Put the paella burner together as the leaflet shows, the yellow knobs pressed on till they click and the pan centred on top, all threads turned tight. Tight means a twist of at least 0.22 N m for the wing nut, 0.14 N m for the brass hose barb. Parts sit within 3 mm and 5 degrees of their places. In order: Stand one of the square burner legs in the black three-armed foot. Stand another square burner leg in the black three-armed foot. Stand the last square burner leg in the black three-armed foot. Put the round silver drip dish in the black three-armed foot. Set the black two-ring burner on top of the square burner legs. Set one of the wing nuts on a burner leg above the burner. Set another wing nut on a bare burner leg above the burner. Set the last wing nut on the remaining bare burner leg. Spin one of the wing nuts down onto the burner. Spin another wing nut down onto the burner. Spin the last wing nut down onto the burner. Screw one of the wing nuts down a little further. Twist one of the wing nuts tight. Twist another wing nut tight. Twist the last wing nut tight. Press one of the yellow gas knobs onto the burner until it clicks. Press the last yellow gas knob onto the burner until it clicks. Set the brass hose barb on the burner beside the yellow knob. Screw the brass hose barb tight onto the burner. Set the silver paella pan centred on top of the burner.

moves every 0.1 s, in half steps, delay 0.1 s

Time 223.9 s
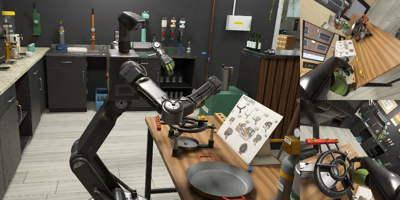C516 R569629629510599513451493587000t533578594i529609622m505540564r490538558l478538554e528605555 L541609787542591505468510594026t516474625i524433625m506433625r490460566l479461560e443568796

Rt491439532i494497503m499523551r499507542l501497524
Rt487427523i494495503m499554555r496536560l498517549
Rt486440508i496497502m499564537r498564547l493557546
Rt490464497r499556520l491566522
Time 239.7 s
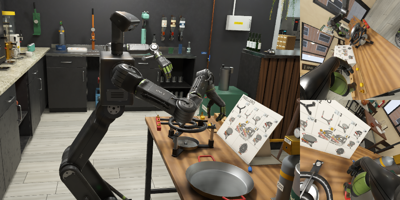C516 R589629616483598499595516475027t515526624i521567625m504568625r488569622l472570609e541604556 L535610762542591504469511594026t516474625i524433625m506433625r490460566l479461560e437568770

hold
hold
hold
hold
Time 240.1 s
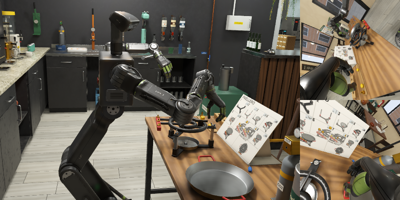C516 R588629614483599500595516475027t515526624i521567625m504568625r488569622l472570609e541604556 L535608760542590504469510594026t516474625i524433625m506433625r490460566l479461560e437567770

R487498512502480494500t500499500i500501500m500501500l501501500e497488485
R472498523503460487500e492486472
R463500534503448484500i500501500e489494472
R459502541505440485500l500501500
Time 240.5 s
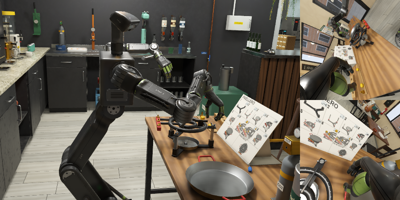C516 R586629617487599498599512488028t515525624i521568625m504569625r488569622l473571609e540602553 L535609760542591504469510594026t516474625i524433625m506433625r490460566l479461560e437567770

R458500546505436485500
R458500546503436484500
R461500543503436484500
R459500541503436487500
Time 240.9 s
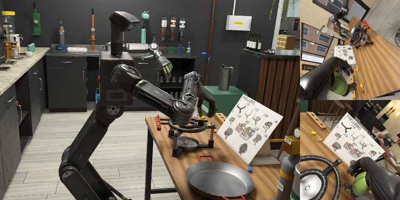C516 R578630627501600497594501534029t515525624i521569625m504569625r488569622l473571609e537604548 L535609760542591504469510594026t516474625i524433625m506433625r490460566l479461560e437568770

R458500543501436490500
R459500544498436490500
R460500547497434492500
R461500545495436493500
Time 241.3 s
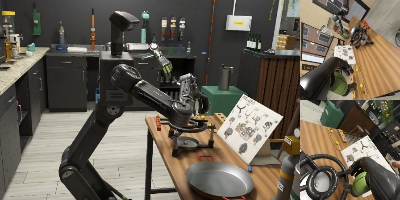C516 R570630637510599499567494574029t515525624i521569625m504569625r488569622l473571609e536604546 L535609760542591504469510594026t516474625i524433625m506433625r490460566l479461560e437568770

R459500544493436496500
R459500544491436498500e522486530
R461500545490434499500
R461500545489436501500
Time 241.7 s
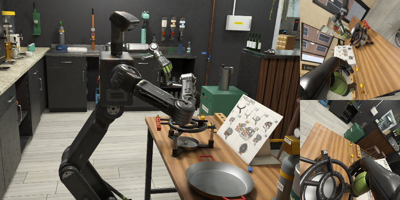C516 R562631647514599499526497597029t515525624i521569625m504569625r488569622l473571609e540603551 L535609760542591504469510594026t516474625i524433625m506433625r490460566l479461560e437568770

R461500545489436504500
R461500545488436505500
R461500545488436505500
R462500544486436507500
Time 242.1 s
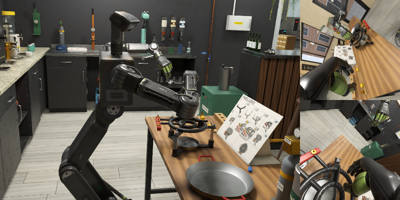C516 R554631657513599496478507597029t515525624i521569625m504569625r488569622l473571609e545600564 L535609760542591504469510594026t516474625i524433625m506433625r490460566l479461560e437568770

R462500544484436510500
R464502545484438510500
R465512541485444508500
R470520535488452508500
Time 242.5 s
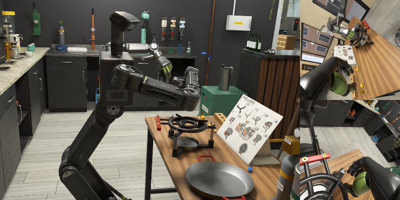C516 R545632669510599489431515571029t515525624i521569625m504569625r488569622l473571609e549598589 L535609760542591504469510594026t516474625i524433625m506433625r490460566l479461560e437568770

R479530521492466506500
R488534511495482503500
R494524500
hold
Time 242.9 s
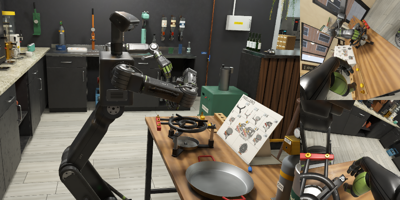C516 R541638673509598485418516554029t515525624i521569625m504569625r488569622l473571609e548599597 L535609760542591504469510594026t516474625i524433625m506433625r490460566l479461560e437568770

hold
R498498499
R498500499
R494508492500498500500
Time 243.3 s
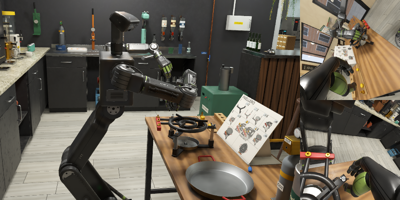C516 R541640673509598485418516554029t515525624i521569625m504569625r488569622l473571609e548600597 L535609760542591504469510594026t516474625i524433625m506433625r490460566l479461560e437568770

R489518485
R489526485
R495528488
R498528490500498500500e497508495
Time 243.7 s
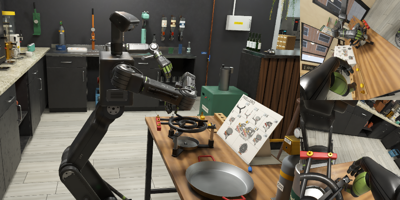C516 R540645671509598485417516553029t515525624i521569625m504569625r488569622l473571609e547603595 L535609760542591504469510594026t516474625i524433625m506433625r490460566l479461560e437568770

R500524494t500504500i500495500m500495500r500494500l500495500
R501514496
Rt501503501i500494500m500494500r500494500l500495500
Rt501503501i500494500m500494500r500494500l500495500
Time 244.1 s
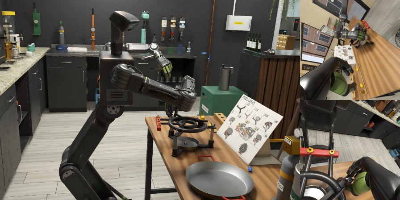C516 R540648671509598485416516553019t514530624i521564626m504564626r488563622l472567609e547604595 L535609760542591504469510594026t516474625i524433625m506433625r490460566l479461560e437567770

Ri500494500m500494500r500494500l500495500
Rt501505500i500494500m500500499r500499499l500495500
Rt501506500i500494500l500495500
Rt500506500i500494500l500495500
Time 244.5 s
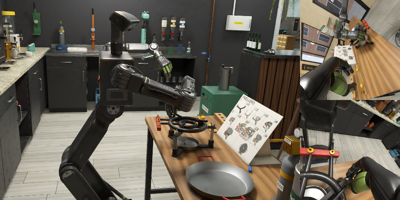C516 R540648670509598485416516553011t515534625i521557626m504562626r487561622l472561609e546604594 L535609760542591504469510594026t516474625i524433625m506433625r490460566l479461560e437567770

Rt500501500m500499500l500495500
Rt501511496i500494497m500495499r500497499
Rt503523490i499489494m501491497r500496499
Rt504531484i499486492m501489495r501494498
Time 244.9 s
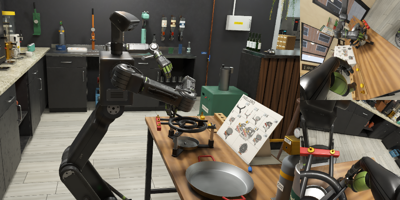C516 R540649670509598485416516553005t515538624i521552625m504563626r487562622l472555609e546604594 L535609760542591504469510594026t516474625i524433625m506433625r490460566l479461560e437567770

R497496497501504498500t504529485m501489495
R497496497503516497500t503522491i498488495m500490497l500499500
R496496499504532495500t502520491r500497499
R494496500504548493500t503524489i497486494m500490496
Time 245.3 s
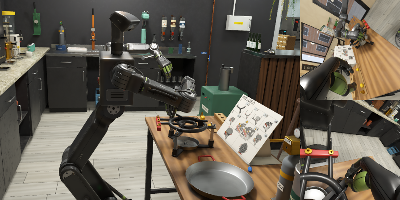C516 R540649670509598485421516559003t515540624i521552625m504562625r488560621l472555609e547604593 L535609760542591504469510594026t516474625i524433625m506433625r490460566l479461560e437567770

R494498500505558491500t504527487i500484492m501489495r500497499
R496498502506564490500t504524489i501486494m501490496
R497498503506564490500t504521491i503487495m501491496
R499498504506564490500t504524489i502486494m501490496
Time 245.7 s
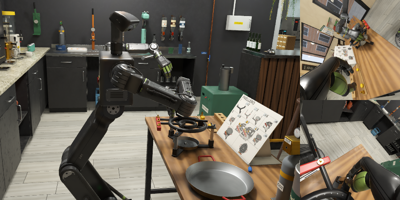C516 R539649671509599485454517587002t514539624i519552625m503561625r488559621l472554609e546606585 L535609760542591504469510594026t516474625i524433625m506433625r490460566l479461560e437567770

R497498503506564490500t503523490i499487494m501491496
R497500503505564488500t502520491i500489495m501492496r500498500
R500500506504564490500t503522491i502488495m501491496
R500500506505564491500i501489495
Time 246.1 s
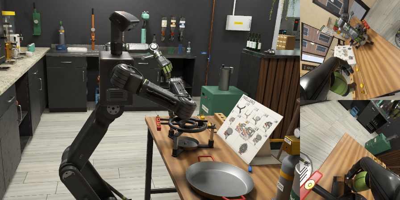C516 R538649672509598485500515599003t514538624i520551624m504561625r487560622l472554609e545608581 L535609760542591504469510594026t516474625i524433625m506433625r490460566l479461560e437567770

R500500506506564490500t504526488r500495498
R500500506505564488500t505529486i498489495m500490496
R502500504505562488500t505531484m500490495r501494498
R502500504505552491500
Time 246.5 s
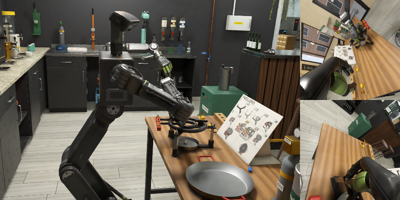C516 R539649674509599485550508586002t513537624i521548624m504560625r487562622l472554609e543614587 L535609760542591504469510594026t516474625i524433625m506433625r490460566l479461560e437567770

R502500504504538493500r501492497e495508530
R502500501501522496500t507533484i499493496m501492497
Rt509533484i500494497
hold
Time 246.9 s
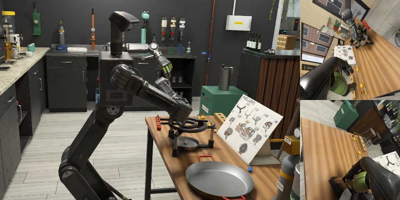C516 R539649674509599486565505576002t511536624i520547623m504560624r487562622l472554609e542615590 L535609760542591504469510594026t516474625i524433625m506433625r490460566l479461560e437568770

hold
Rt504518494i499497499m500496499r501497499
Rt499500500i499500500m499500500r500501500
Rt500498500i500502500m500502500r500503500l500502500
Rt500497499i500505500m500505500r500504500l500505500
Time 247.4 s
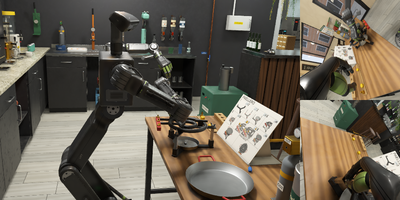C516 R539649674510599486565505576004t511534625i520547623m504559624r487562622l472554609e542615590 L535609760542591504469510594026t516474625i524433625m506433625r490460566l479461560e437568770

Rt502491500i500515502m500512501r500508500l500515500
Rt503491500i500517502m500508501
Rt504493500i500513502m500502501r501502500l500510500
Rt502499500i500507501
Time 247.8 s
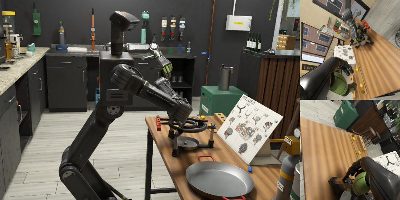C516 R539649674509598485565505576026t513525624i521562625m504569625r487570622l472568609e542615590 L535609760542591504469510594026t516474625i524433625m506433625r490460566l479461560e437568770

Rm500499500
Rt500502500i500502500
R498492499
R497480500
R497468500
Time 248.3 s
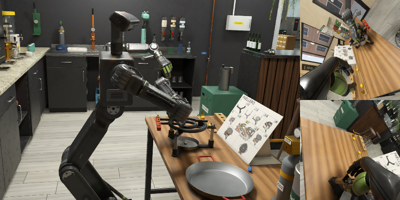C516 R539648674509598485565505576027t515525624i521567625m504568625r488568622l472571609e542615591 L535609760542591504469510594026t516474625i524433625m506433625r490460566l479461560e437568770

R502462494
R506464490
R512470486
R509482487
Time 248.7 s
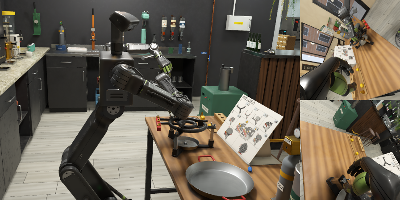C516 R540642674509599486565505576027t515525624i521568625m504568625r488568622l472571609e543612591 L535609760542591504469510594026t516474625i524433625m506433625r490460566l479461560e437568770

hold
hold
hold
R493502502497484503500
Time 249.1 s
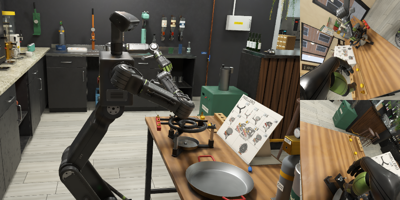C516 R541639672509598485565505576027t515525624i521568625m504568625r488568622l472571609e544611590 L535609760542591504469510594026t516474625i524433625m506433625r490460566l479461560e437568770

R489508504498468506500
R486514504496456507500
R485516503496452507500
R487520502498460506500
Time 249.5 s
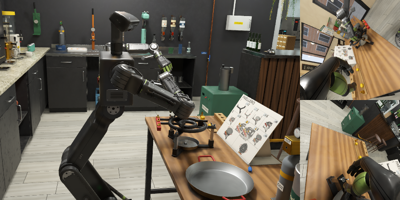C516 R539642674509598484544510589027t515525624i521568625m504568625r488568622l472571609e544610587 L535609760542591504469510594026t516474625i524433625m506433625r490460566l479461560e437568770

R493524499499476504500
R497526495500490503500
R500524494t500505500i500495500m500495500r500494500l501494500
R500514494
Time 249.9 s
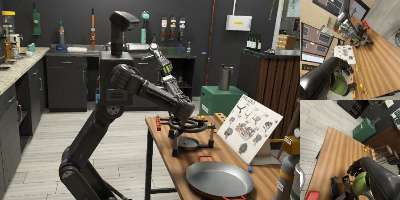C516 R538647674509598485530512595027t515525624i521568625m504568625r488568622l472571609e544612585 L535609760542591504469510594026t516474625i524433625m506433625r490460566l479461560e437568770

Rt500505500i500495500m500495500r500494500l500494500
Rt500504500i500495500m500495500r500494500l500494500
Rt500504500i500495500m500495500r500494500l500494500
Rt500504500i500495500m500498500r500494500l500494500
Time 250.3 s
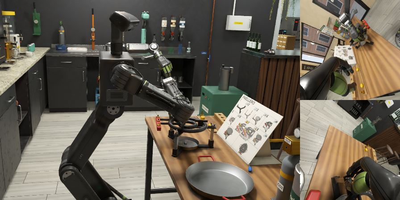C516 R538649673509598485530512595015t515531624i521561625m504562625r488561622l472563610e543613584 L535609760542591504469510594026t516474625i524433625m506433625r490460566l479461560e437568770

Rt500504500i500495500m500501500l500494500
Rt500504500i500495500r500500499l500494500
Rt500499500i500494500r500500499
Rt501505498i500497499m500497499r500497499l500499500
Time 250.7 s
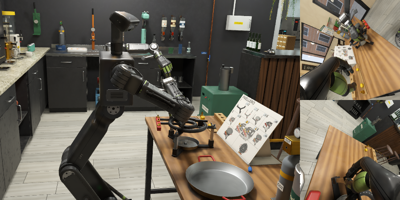C516 R538649673509598485530512595008t515535625i521554626m504562626r487558622l472554610e543613584 L535609760542591504469510594026t516474625i524433625m506433625r490460566l479461560e437568770

Rt502518494i500492496m500494498r500497499
R498500499t504530487i499486493m500490496r501495498
R498498499500502500500t504532485i499485493m501490496r501494497
R498498499503514497500m501490496
